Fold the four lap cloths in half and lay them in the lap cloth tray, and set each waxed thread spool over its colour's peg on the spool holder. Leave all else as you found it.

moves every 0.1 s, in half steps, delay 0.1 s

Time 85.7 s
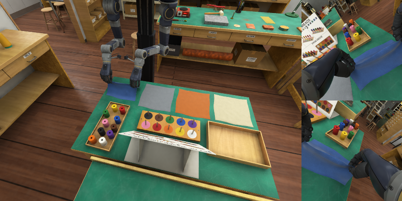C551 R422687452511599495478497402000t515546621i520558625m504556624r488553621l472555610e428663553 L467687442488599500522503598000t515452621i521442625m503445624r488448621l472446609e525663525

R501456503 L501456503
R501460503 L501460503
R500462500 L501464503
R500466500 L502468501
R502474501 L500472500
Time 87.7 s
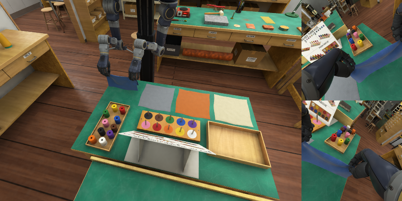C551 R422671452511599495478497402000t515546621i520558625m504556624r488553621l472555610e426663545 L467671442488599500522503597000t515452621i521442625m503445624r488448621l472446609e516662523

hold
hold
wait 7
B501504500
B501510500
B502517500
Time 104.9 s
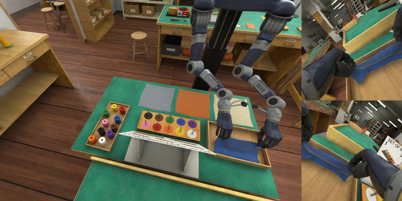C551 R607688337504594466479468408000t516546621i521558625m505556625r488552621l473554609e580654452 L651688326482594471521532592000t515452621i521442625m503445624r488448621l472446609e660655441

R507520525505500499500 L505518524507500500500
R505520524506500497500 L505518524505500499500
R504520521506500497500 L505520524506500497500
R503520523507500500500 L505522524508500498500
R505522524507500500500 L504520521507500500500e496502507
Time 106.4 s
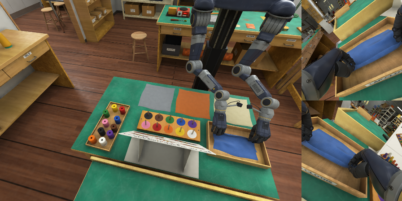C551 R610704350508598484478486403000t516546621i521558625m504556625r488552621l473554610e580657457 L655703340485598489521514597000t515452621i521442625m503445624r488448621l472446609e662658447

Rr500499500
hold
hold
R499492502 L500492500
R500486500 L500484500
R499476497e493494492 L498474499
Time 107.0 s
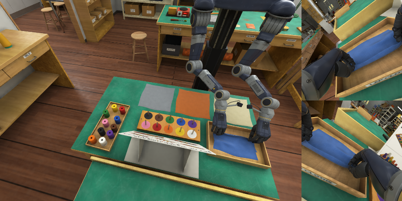C551 R610703350508598484478486403000t516546621i521558625m504556625r488552621l473554609e580657457 L654703339485598489521514597000t515452621i521442625m503445624r488448621l472446609e662658447

R499466497 L497468498
R498460499 L498460499
R500456500 L500454500
R500454500 L500452500
R501452503 L501454503
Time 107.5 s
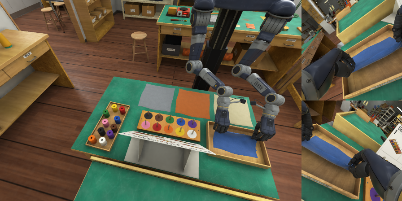C551 R610692349508598484478486403000t516546621i521558625m504556625r488552621l473554610e579655455 L654691338485598488521515597000t515452621i521442625m503445624r488448621l472446609e661657445

R500452507 L500454507
R501454510 L501454510
R501454510 L501454510
R502454508 L501454510
R502454508 L501454510e485490486
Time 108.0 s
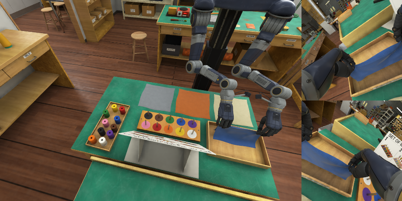C551 R610679351508598484478486403000t516546621i521558625m504556625r488552621l473554609e579655454 L655679340485598488521515597000t515452621i521442625m503445624r488448621l472446609e660656444

R501456510 L501456510e485490486
R501462510 L499460509
R502468508 L502470508
R503478506 L503478506
R501486505 L501484505
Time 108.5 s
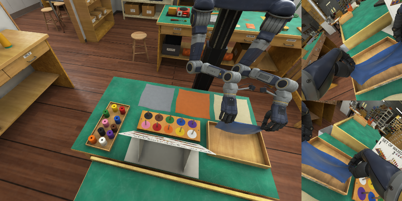C551 R610670353508598484478486403000t516546621i521558625m504556625r488552621l473554610e579654452 L655670342485598488521515597000t515452621i521442625m503445624r488448621l472446609e657655442

hold
hold
hold
hold
hold
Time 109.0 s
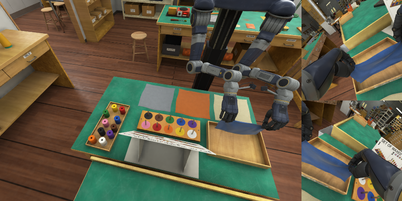C551 R611669353508598484478486403000t516546621i521558625m504556625r488552621l473554610e579654452 L655668342485598489521514597000t515452621i521442625m503445624r488448621l472446609e657655441

hold
hold
hold
hold
hold
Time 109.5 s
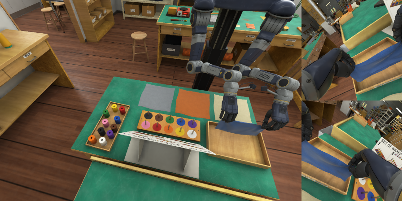C551 R611669353508598484478486403000t516546621i521558625m504556625r488552621l473554609e579654452 L655669342485598489521514597000t515452621i521442625m503445624r488448621l472446609e657655441

hold
hold
hold
hold
hold
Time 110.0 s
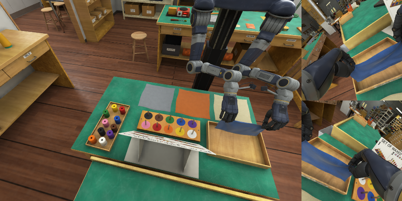C551 R611669353508598484478486403000t516546621i521558625m504556625r488552621l473554609e579654452 L655669342485598489521514597000t515452621i521442625m503445624r488448621l472446609e657655441

hold
hold
R499500502 L499502502
R499504502 L499506502
R500510500 L498510499
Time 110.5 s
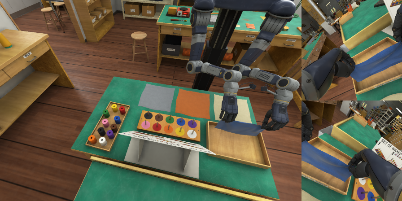C551 R611669353508598484478486403000t516546621i521558625m504556625r488552621l473554609e579654452 L655669342485598489521514597000t515452621i521442625m503445624r488448621l472446609e657655442

R499514497 L499512497
R498516496 L499516497
R497518494 L499518495
R496516491 L497516489
R495514488 L496514486
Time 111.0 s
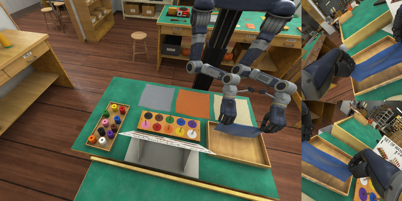C551 R610674351508598484478486403000t516546621i521558625m504556625r488552621l473554609e579654452 L655674340485598489521514597000t515452621i521442625m503445624r488448621l472446609e658655442

R496514486 L496514486
R497516489 L497514489
R498516492 L498516492
R498518496 L498518496
R500514500 L499516502
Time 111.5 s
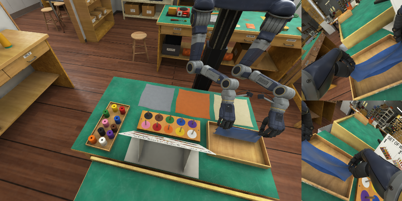C551 R609679348508598484478486403000t516546621i521558625m504556625r488552621l473554610e579653451 L654679336485598489521514597000t515452621i521442625m503445624r488448621l472446609e658654440

R500512504 L500514504
R500508504 L500508504
R500506504 L500504504
hold
hold
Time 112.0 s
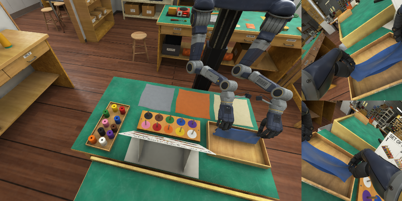C551 R609682348508598484478486403000t516546621i521558625m504556625r488552621l473554609e579654452 L654681337485598489521514597000t515452621i521442625m503445624r488448621l472446609e659655441

hold
hold
R500502500 L500502500
R498506499 L500506500
R498510496 L499510497
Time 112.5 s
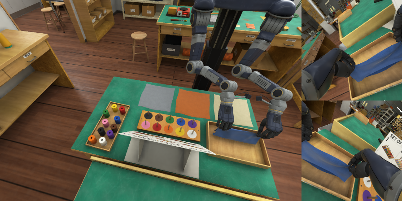C551 R609682348508598484478486403000t516546621i521558625m504556625r488552621l473554609e579654452 L654682337485598489521514597000t515452621i521442625m503445624r488448621l472446609e659655441

R497514494 L499514495
R497516489 L497516489
R496516486 L496516486
R497516485 L496516484
R497516485 L496516484
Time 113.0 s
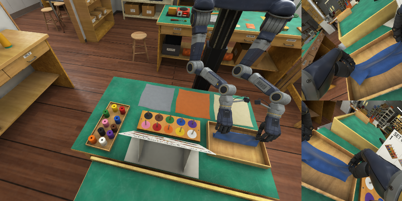C551 R608687344508598484478486403000t516546621i521558625m504556625r488552621l473554609e579653450 L653687333485598489521514597000t515452621i521442625m503445624r488448621l472446609e658654439

R496516486 L496516486
R495516485 L496516486
R495516485 L496516484500500500500
R496516484 L496516484
R496516484 L496516484
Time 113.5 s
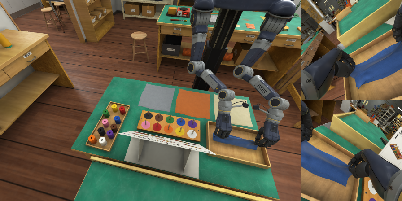C551 R607693339508598484479486403000t516546621i521558625m504556625r488552621l473554610e580650447 L652692328485598489522514597000t515452621i521442625m503445624r488448621l472446609e658652435

R496516484 L496514484
R497516485 L495514485
R496514484 L496514484
R495514485500500500500 L496516484501500498500
R496514484 L496516484
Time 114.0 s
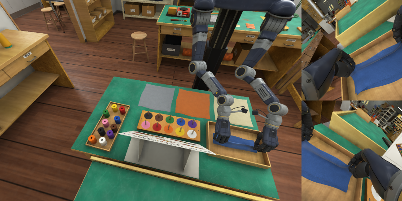C551 R606697334508598484479486403000t516546621i521558625m504556625r488552621l473554609e581647442 L651697323486598490522513597000t515452621i521442625m503445624r488448621l472446609e658649430

R496516484501500498500 L497514482
R494514483 L496514484502500501500
R494514483502500501500 L496514484
R496512484502500501500 L496514484501500498500
R496510486 L496510486501500498500
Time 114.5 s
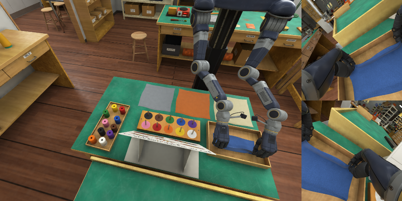C551 R605702328509599486479488403000t516546621i521558625m504556625r488552621l473554609e583641436 L650702317486599491522512597000t515452621i521442625m503445624r488448621l472446609e659646424

R497508489501500498500 L497506489
R497504494 L499506495
R497502498 L498502496500500500500
hold
hold
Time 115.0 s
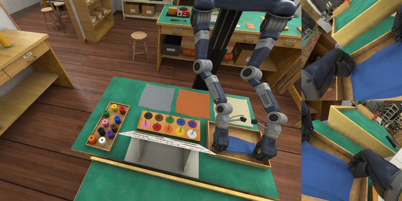C551 R605704326509599487479489403000t516546621i521558625m504556625r488552621l473554609e584638433 L649703315486599492522511597000t515452621i521442625m503445624r488448621l472446609e660644421

R500498504502500501500
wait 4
R498498503
hold
hold
R497500501495500501500 L499500497497500501500t504477488
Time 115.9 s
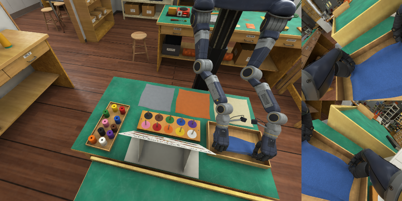C551 R605704326509599488479490403000t516546621i521558625m504556625r488552621l473554609e584638432 L649703315486599492522511597000t515452621i521442625m503445624r488448621l472446609e660644421

R498500499492500502500t502516493i499486495m500495498r500503500l499502500 L498500492495500501500t502485493i499514495m501505498r500498501l500498500
R498500499493500500500t500497500i500498498m500503499r500509501l500506500 L498498492493498500500t501504501i499502498m501496500r500491501l499493500
R498498499495500501500t500488503i500502500m500504500r500509500l500505499 L498498492495500501500t500513503i500499499m500496500r500492500l500494500
R497496498t499479503i500510500m500512500r500509500l500510500 L497498494497500501500t499524504i499490500m500487501r500489500l500487500
Rt500484503i500506501m500506501l500507500 L499494495t499518503i500495501m500495501r500496500l501495500
